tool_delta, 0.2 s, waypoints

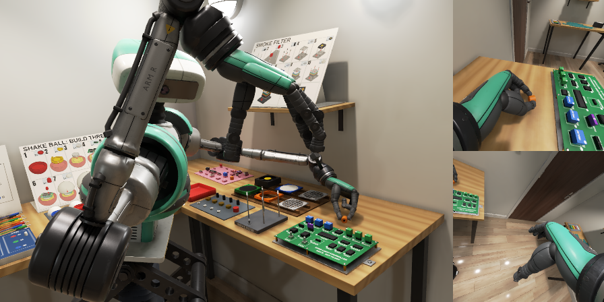R 54 102 471, 0 100 -1, 100 0 6, 96, tips 15 -12 123, 21 106 124, 4 106 125, -13 107 122, -28 104 102. L 329 455 991, -24 74 -62, -91 5 42, 4, tips 15 -34 125, 15 -61 126, 6 -44 64, -10 -41 58, -22 -41 52. Base. Camera 486, -2 21 98, 100 9 0

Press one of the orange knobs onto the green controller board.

R500500500 L504500497499488500496t501492498i501508498m500500500r500500500l501500500 B500500500
